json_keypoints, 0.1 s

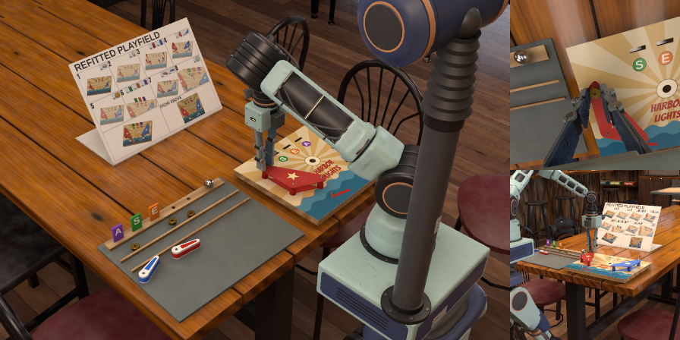R 520 -137 87, 0 0 -100, 1 -100 0, 20. Base. Camera -446 907 1154, 55 -57 -61, -72 -69 0
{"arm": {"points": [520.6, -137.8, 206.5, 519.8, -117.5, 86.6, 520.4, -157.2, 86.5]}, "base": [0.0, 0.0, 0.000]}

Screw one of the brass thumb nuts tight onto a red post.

{"arm": {"points": [519.2, -137.8, 206.5, 519.2, -113.0, 86.5, 519.5, -163.0, 86.6]}, "base": [-0.1, 0.1, 0.000]}
